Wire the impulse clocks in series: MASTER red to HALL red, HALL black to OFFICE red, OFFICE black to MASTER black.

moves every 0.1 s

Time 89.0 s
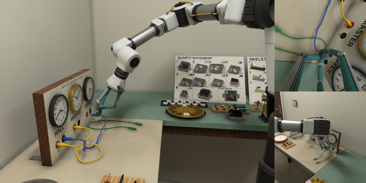C515 R460591487453588508413453516015t500528681i506503699m494504700e557481523

R495499500500499501500
R496498499
R497498499
R498498499
hold
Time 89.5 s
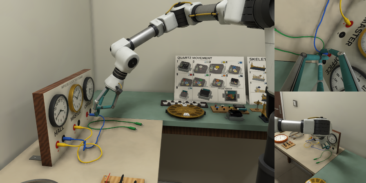C515 R457591487452588507414452515015t500528681i506503699m494504700e556481523

hold
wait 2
R498498499
R496498499
R495498500
R494498500
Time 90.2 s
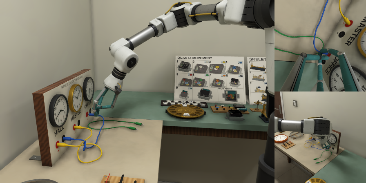C515 R456591487453588507414452515014t500528681i506502699m494502700e555481522

R493498500
R492497500
R492497500
R491497500
hold
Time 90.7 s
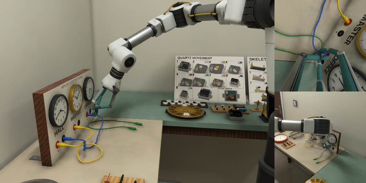C515 R454591488453588507413452515014t500528681i507499698m495499699e554481522

hold
R500498499
R503498498
R504498498
hold
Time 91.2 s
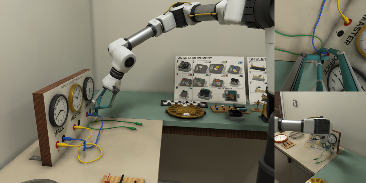C515 R454591487453588507413452514014t500528681i507499698m495499699e554481522

hold
hold
Ri512507500m488507500
Ri510506498m490506498
Ri509504498m491505498
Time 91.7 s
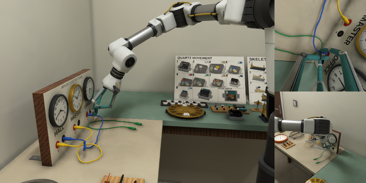C515 R454591487452588507414452515023t500528681i513505698m489505698e555481522

Ri510505500m491505500
Ri504504502m496504502
Ri501503502m498503502
Ri497501502
hold
